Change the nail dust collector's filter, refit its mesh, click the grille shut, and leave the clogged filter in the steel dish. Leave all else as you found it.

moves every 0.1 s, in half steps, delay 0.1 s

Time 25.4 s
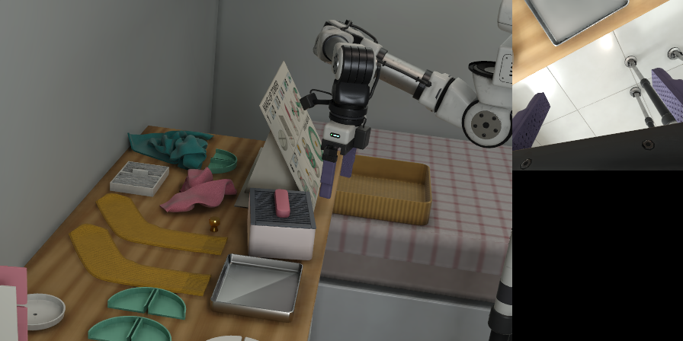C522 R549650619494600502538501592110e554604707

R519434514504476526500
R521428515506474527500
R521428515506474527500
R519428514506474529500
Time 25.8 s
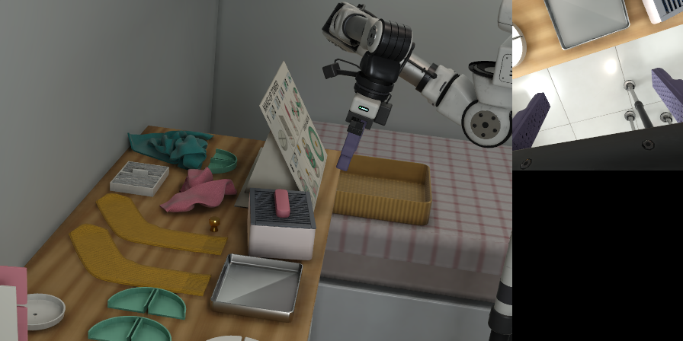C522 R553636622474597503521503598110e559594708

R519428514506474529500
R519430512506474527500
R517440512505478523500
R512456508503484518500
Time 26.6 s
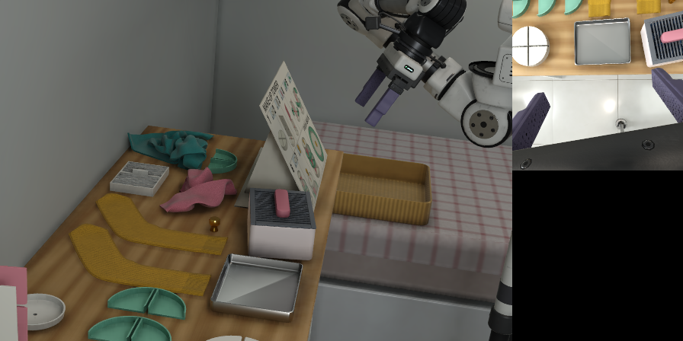C522 R558618625452588499498500600110e565586711

hold
R500496500
R500482500e497484497
R500462500e497464497
R500450500e499450497
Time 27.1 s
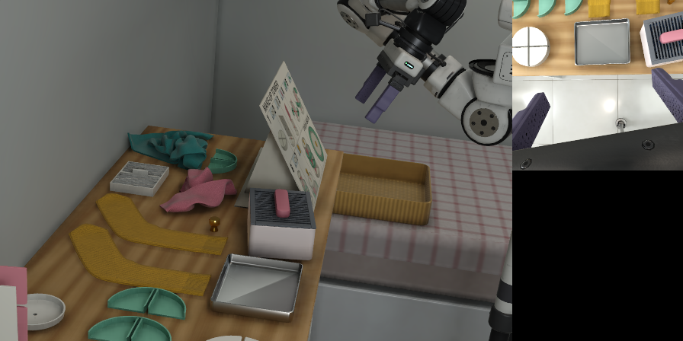C522 R558614625452588499498500600110e565583711

R500450500e501450498
R500452500e501452498
R500462500e498458499
R500480500
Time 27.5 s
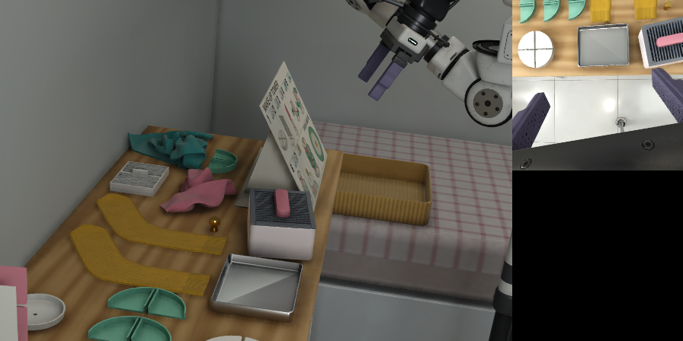C522 R558604625452588499498500600110e565573711

hold
hold
hold
hold
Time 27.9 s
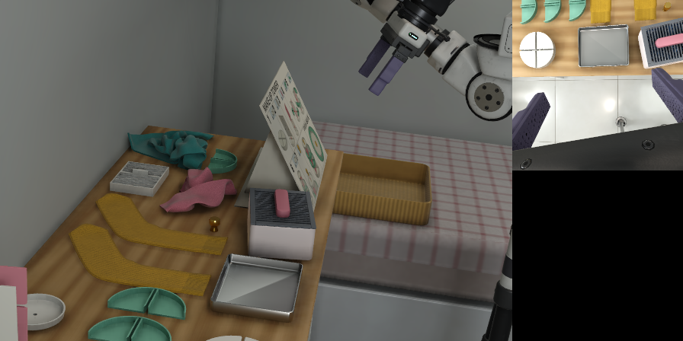C522 R558604625452588499498500600110e564572711

hold
B504497500
B513491500
B525484500
B537476500
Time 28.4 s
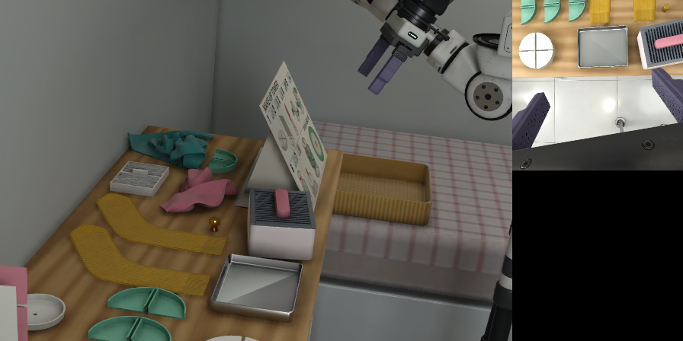C522 R557604628452588499498500600110e562572716

B545471501
B551467501
B554465501
B555464500
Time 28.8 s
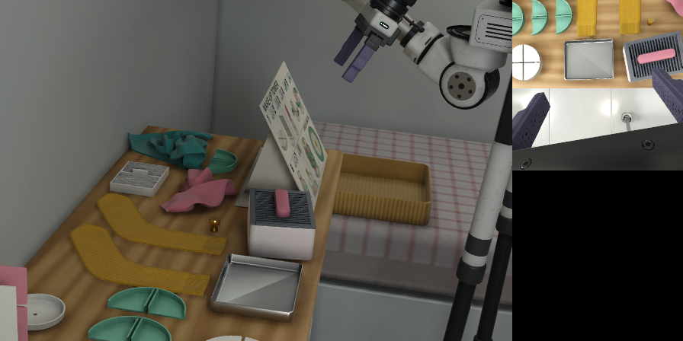C522 R545604647452588499498500600110e549572736

B553465500
B548468500
B541473501
B531480501
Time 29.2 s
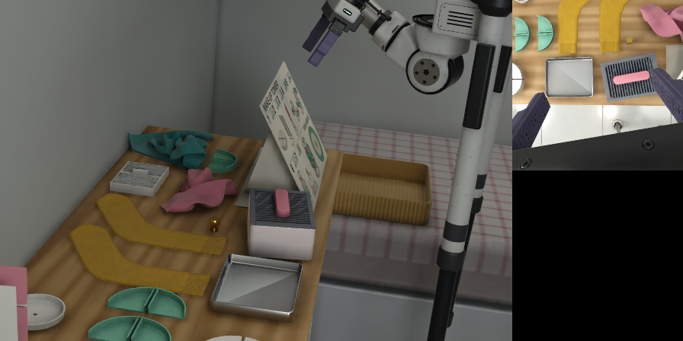C522 R531604670452588498498501600110e536572757

B520487500
B509494500
R503500497502500501500
hold
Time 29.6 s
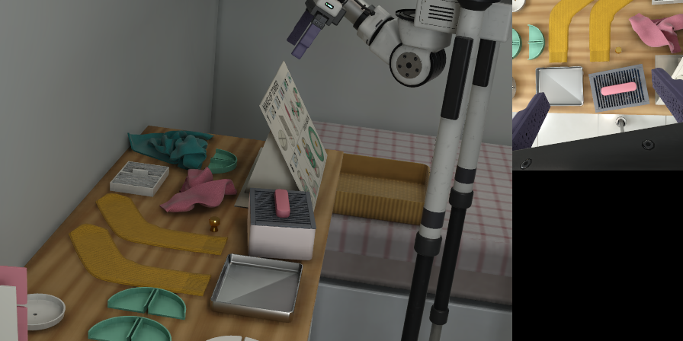C522 R527604677452588498497501600110e533572762

hold
hold
hold
hold
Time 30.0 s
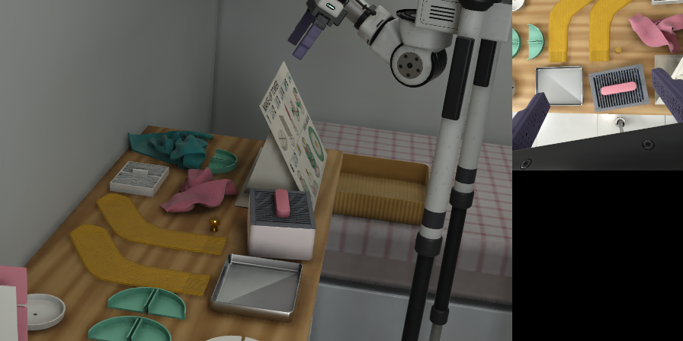C522 R527604676452588499497500600110e533572762

hold
R500512500499506497460
R501526503497514497460
R501542503494524494460
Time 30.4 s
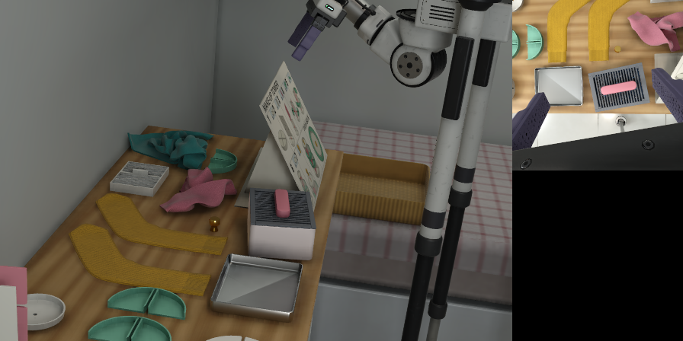C522 R527606677453588500502501600105e533572762

R501552503492532491460
R501558503491536489462
R501562503490536491500
R503562503490536491500
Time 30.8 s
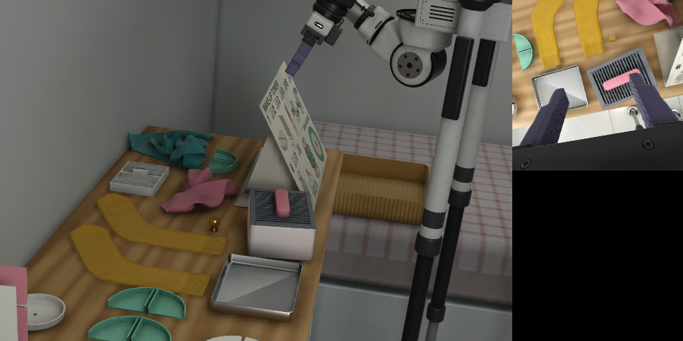C522 R527618677459591505526506596052e532573762

R504562501490536491500
R502560501491536489500
R501562503491536489500e477538493
R503562503490536491500e466560494
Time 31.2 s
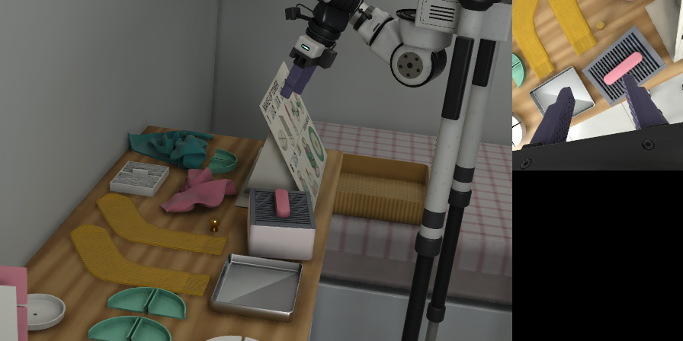C522 R528631678468594509551509585052e529577761

R504562501490536491500e472554495
R502560501492536491500
R502560501492536491500
R502562501491536489500
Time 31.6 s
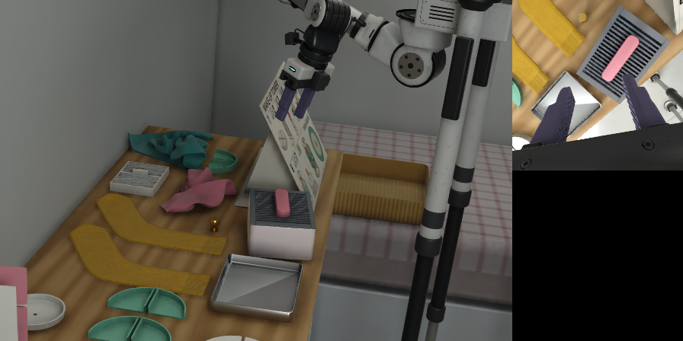C522 R528644678476596511572510569052e525585760

R502562501491536489500
R502560501490536491500
R504560501490536491500
R502560501490536491500
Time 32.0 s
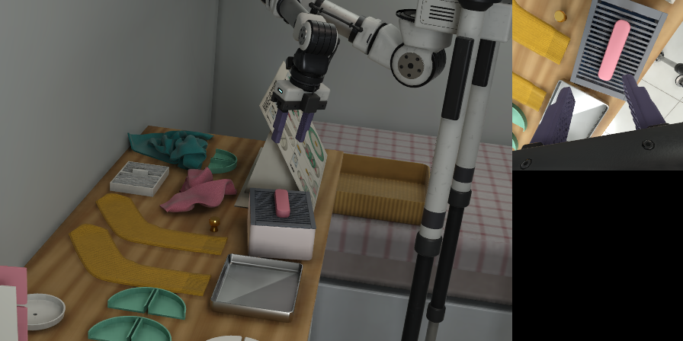C522 R529657678486599509588509547052e523592761

R502560501490536491500
R502560501490536491500
R503560499490534491500
R503560499490534491500
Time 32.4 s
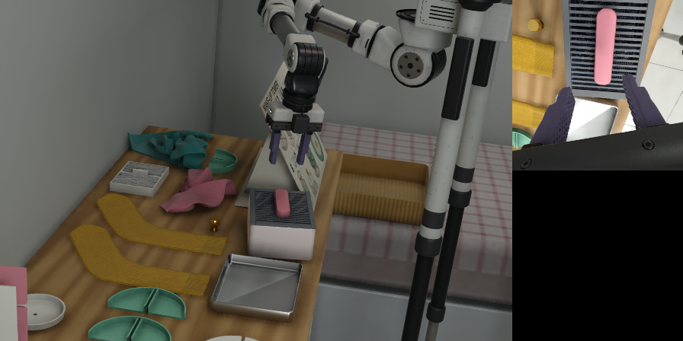C522 R530669678494600505597505522052e522600764

R503556499492532491500
R500544500494526494500
R500530500495518496500e501530511
R500516500497510497500
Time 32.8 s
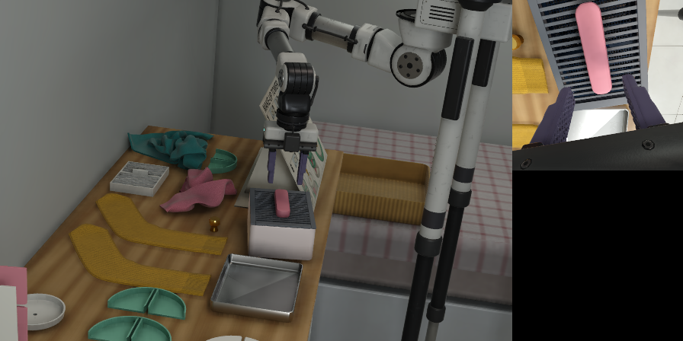C522 R530679678499600501600501503052e522607766

hold
hold
hold
R501508511
R500520521
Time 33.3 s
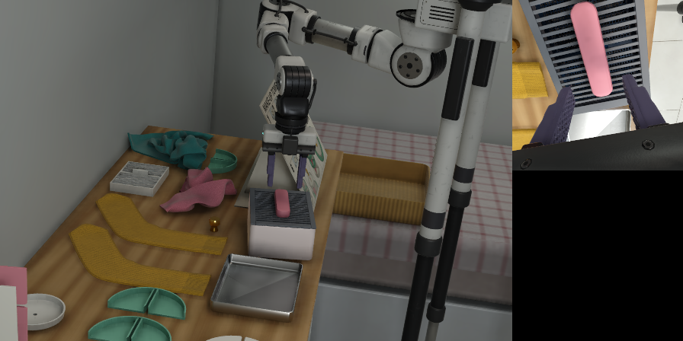C522 R530680678500600500600500501052e522608767

R500532527
R499538525
R500540515
R500540506500502500500
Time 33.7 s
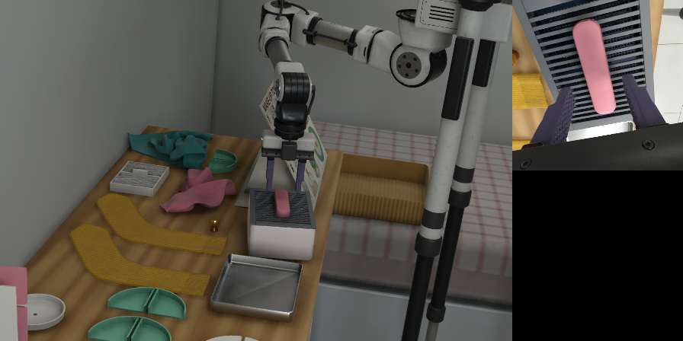C522 R530686683500600500600500501052e524612771

R501536503
R500530500
R500518500
hold
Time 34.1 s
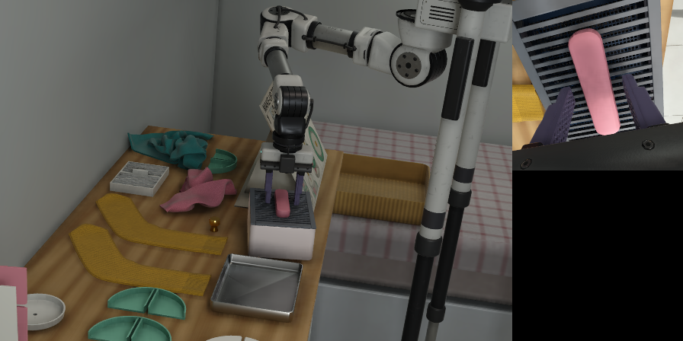C522 R530693683500600500600500501052e524615771

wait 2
R500500500500500500460
R500500500500500500460
R500500500500500500460
hold
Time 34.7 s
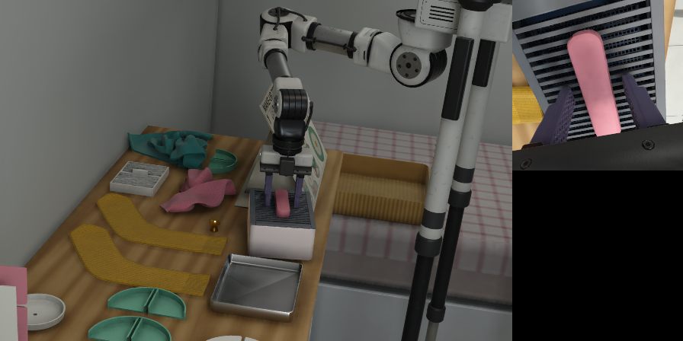C522 R530694683500600500600500501047e524615771

R500500500500500500460
hold
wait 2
R498490499
R498470499
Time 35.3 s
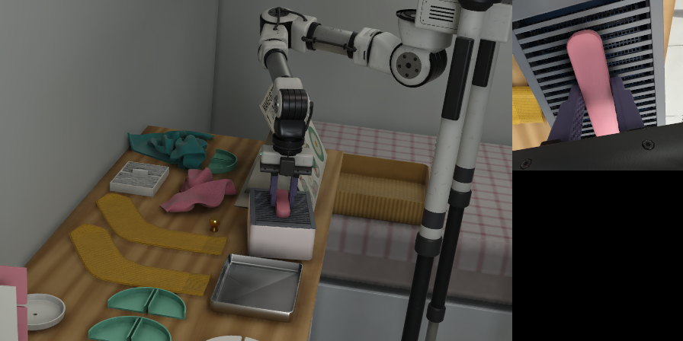C522 R530694683500600500600500501029e524615771

R492454500500502500500
R480446498500504500500
R455458496500508500500
R429482492500508500500
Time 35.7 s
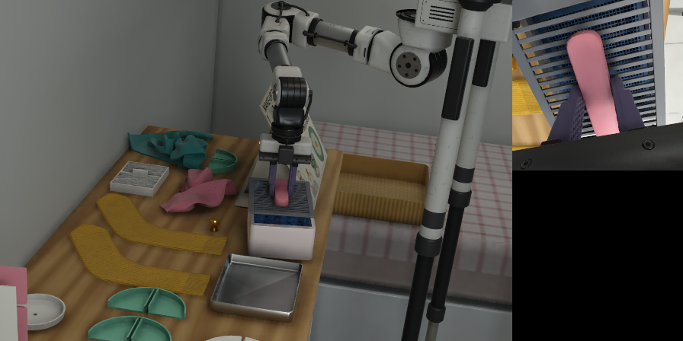C522 R527684683500600500600500499029e525609772

R409504490500508500500
R399514489500508500500
R396516491499510502500
R395518492499510502500
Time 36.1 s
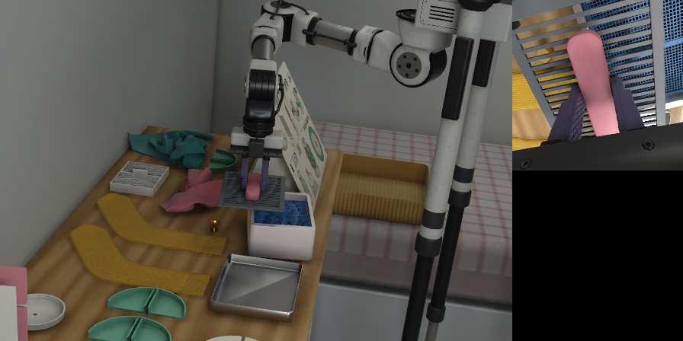C522 R508685681501600500600499492029e523611768

R396518491499508502500
R396520491499508502500
R396524491501508503500
R398530491501508503500
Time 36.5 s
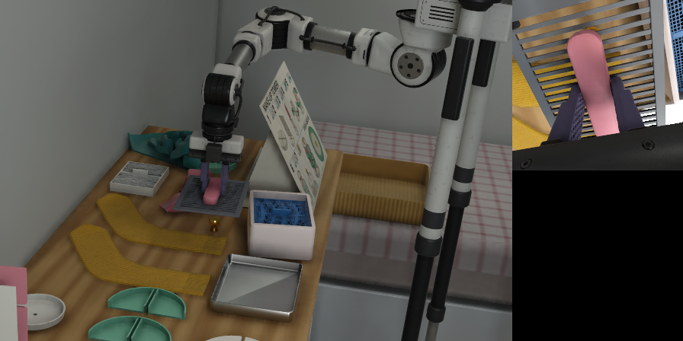C522 R487689680501600500599499486029e519615761

R404534491499508502500
R414540492499508502500
R437544495499508502500
R465544497499506502500
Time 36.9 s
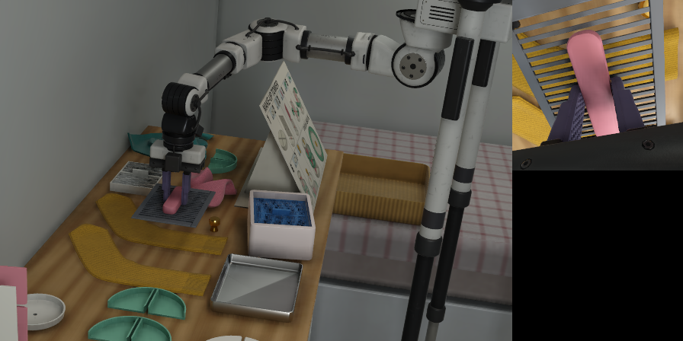C522 R468697679501600500598499480029e516621751

R486534498
hold
R500504500
hold
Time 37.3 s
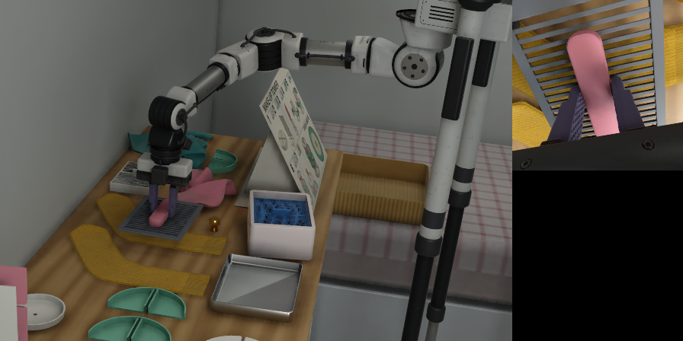C522 R465702678500600500598500478029e516623750

hold
hold
Re496476492
R501498498e494454486
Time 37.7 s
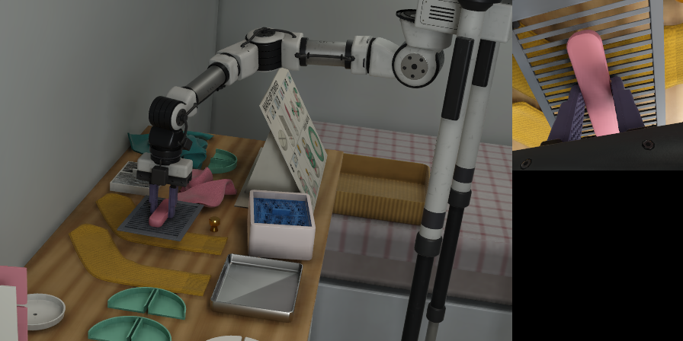C522 R465703678500600500598500478029e515622750

hold
hold
hold
hold
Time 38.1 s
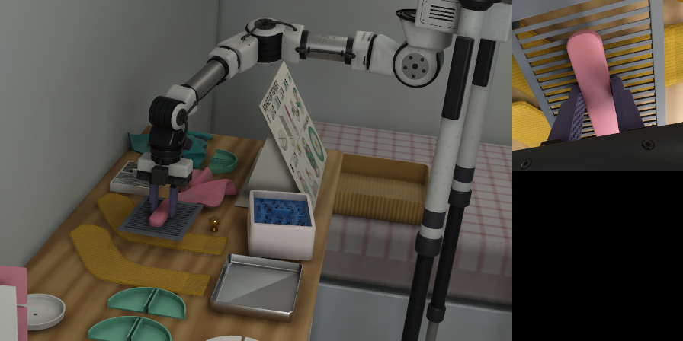C522 R465702678500600500598500478029e515617748

hold
R500514500
R499530502e497494491
R499540502
R500534500
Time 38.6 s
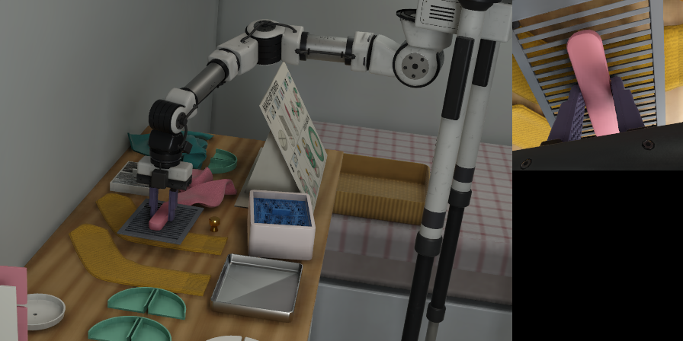C522 R465706678500600500598500478029e515617747

R502532501
R499524502
R500514500
hold
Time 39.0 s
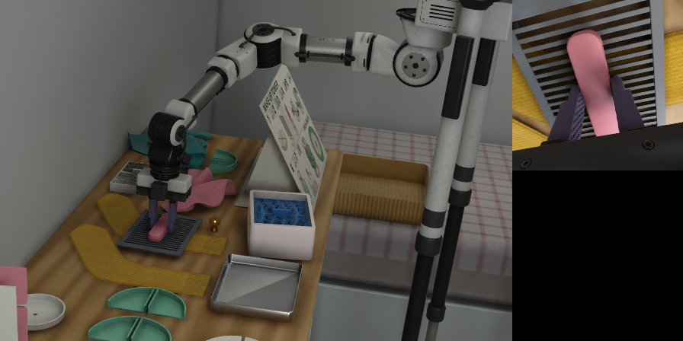C522 R465712678500600500598500478029e515620746

R501504498499500502500
hold
hold
R501504498499502502515
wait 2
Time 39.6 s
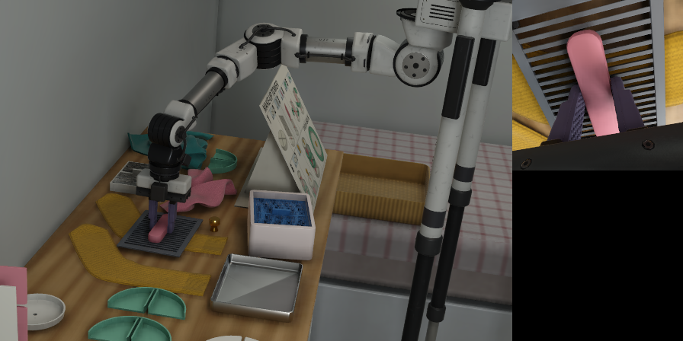C522 R465712678500600500598500478029e515620746

R500502500
R500494500500500500500
R500476500
R500456500500498500500
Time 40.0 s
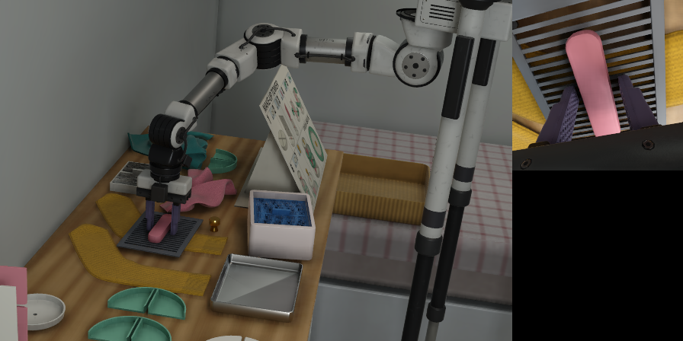C522 R465712678500600499597500478044e515619746

R504446501502486501500
R508446502502472501500
R516454501500464500500
R527462502501460498500
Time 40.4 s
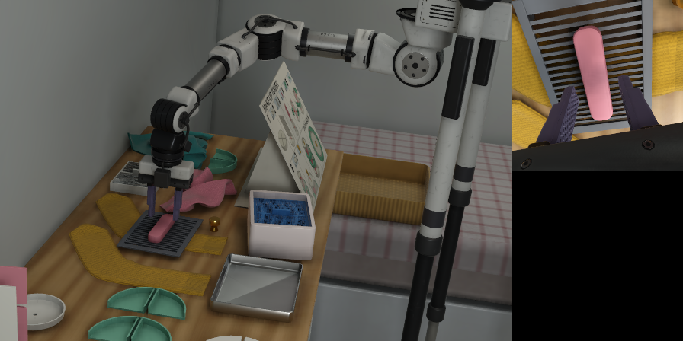C522 R466701678499600500600501491044e515613749

R539472504501460498500
R549478505500460500500
R557484505500460500500
R559486506500460500500
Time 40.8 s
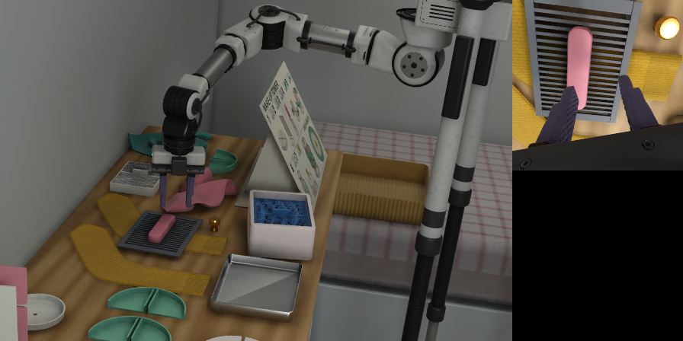C522 R475695679500600500598500520044e517609755

R560488504500460500500
R560490504501460498500
R560488504501458498500
R560488504500458500500
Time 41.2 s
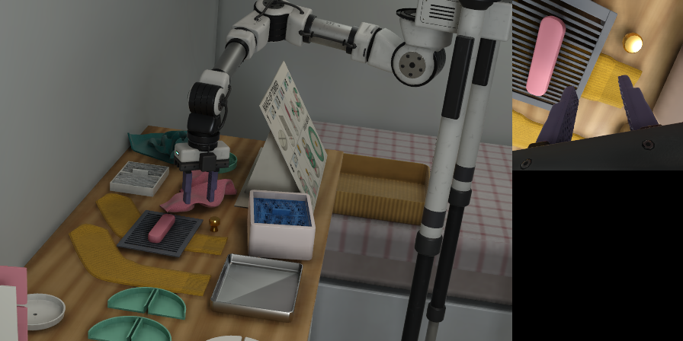C522 R487693680500600500588500547044e519605760

R561488506500460500500
R561490506500460500500
R561490506503460499500
R560488504503460499500
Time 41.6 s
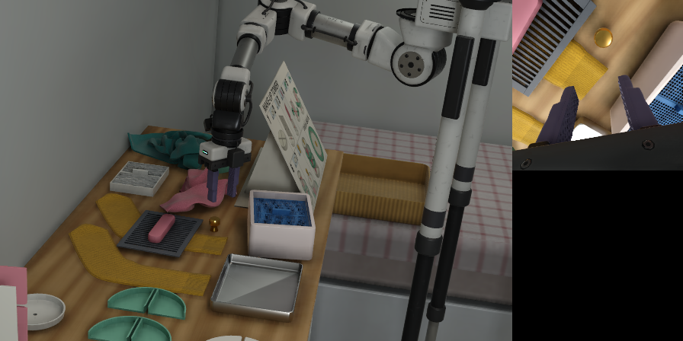C522 R500690681499600500570501571044e522602764

R560488504500460500500
R561488505500460500500
R561488506500460500500
R561488505501460498500
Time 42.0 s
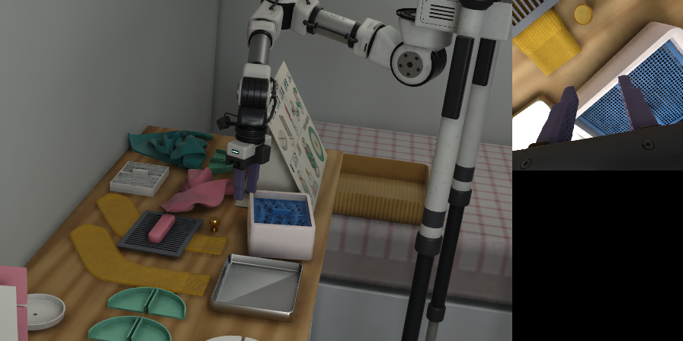C522 R512688682499600500547500588044e523599766

R560490504501460498500
R559490506501460498500
R559488506500460500500
R557488505500462500500
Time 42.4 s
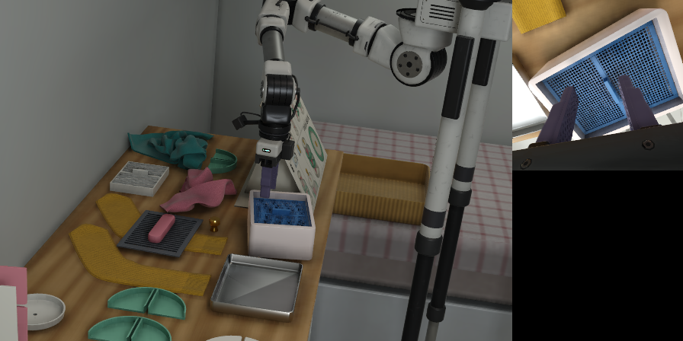C522 R525686683500600500520500598044e525597768

R545492504500470500500
R531494501501478498500
R516498501
R506500500500496500500
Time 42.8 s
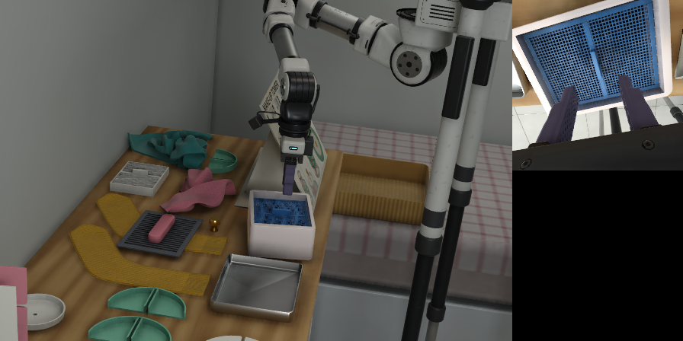C522 R533684683500600500500500600044e525596768

hold
hold
R492518500500500500484
R483538501
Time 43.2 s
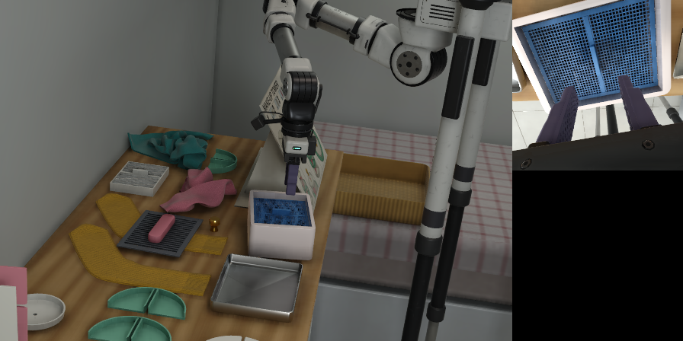C522 R533684683500600500499500600044e525597768

R483550501
R487552500
R494548500
R496540501
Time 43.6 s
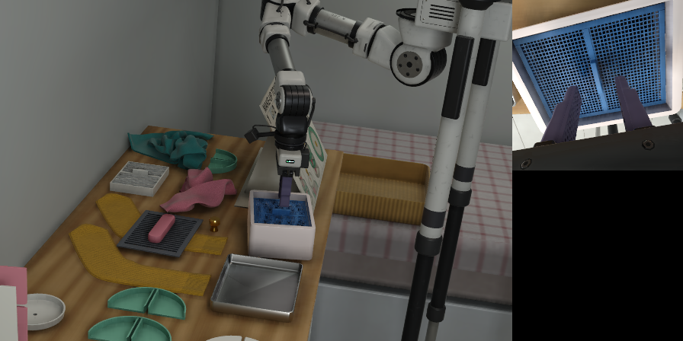C522 R530694683500600500499500600028e523603766

R500524500
hold
R500500500
hold
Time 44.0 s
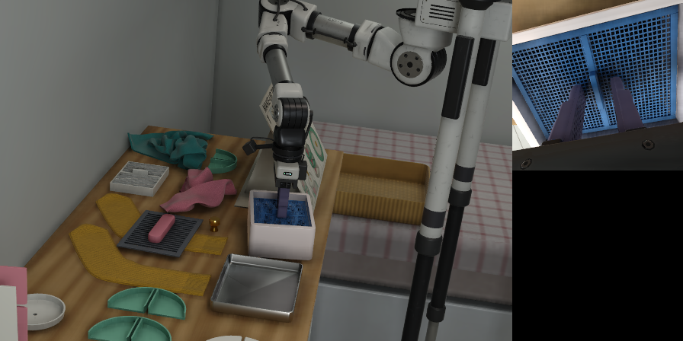C522 R530699683500600500499500600028e522605766

R500500500500500500472
R500500500
hold
hold
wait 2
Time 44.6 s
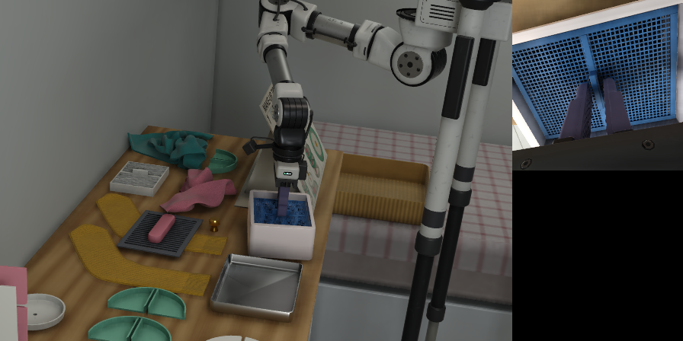C522 R530699683500600500499500600006e522605766

R500496500
R500480500
R498460499
R492442500500504500500
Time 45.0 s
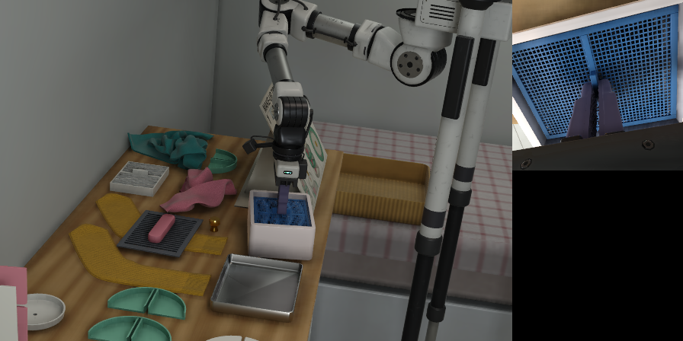C522 R530696683500600500499500600005e523602767

R482436498500506500500
R453454496500508500500
R427478492501508498500
R407498490500510500500
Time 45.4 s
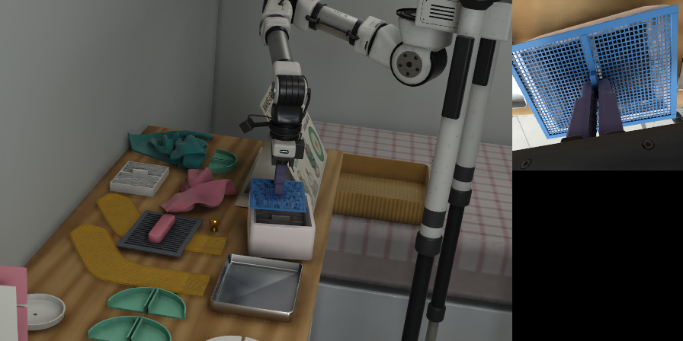C522 R524685683500600500503500600005e525598768

R399508489500510500500
R394512492500508500500
R392512491499508502500
R392512489499508502500
